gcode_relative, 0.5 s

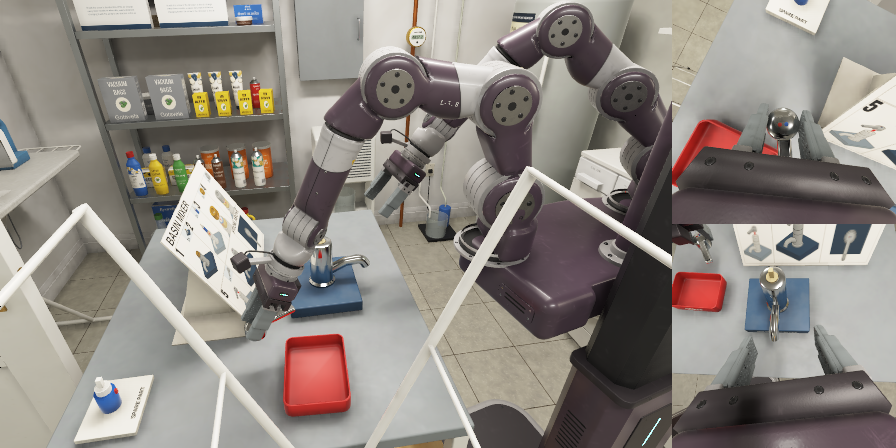R 345 278 221, 8 62 -78, 100 -4 7, 76. L 170 623 112, -1 53 -85, 100 3 0, 41. Base. Camera -393 651 643, 81 -29 -50, -35 -94 -3

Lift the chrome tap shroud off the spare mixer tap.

T1 G91 G1 X-2.6 Y106.2 Z-20.8 A1.8 B3.1 C-1.7 S75.5
T2 G91 G1 X-55.9 Y61.2 Z-62.2 A0.0 B0.1 C8.0 S31.5
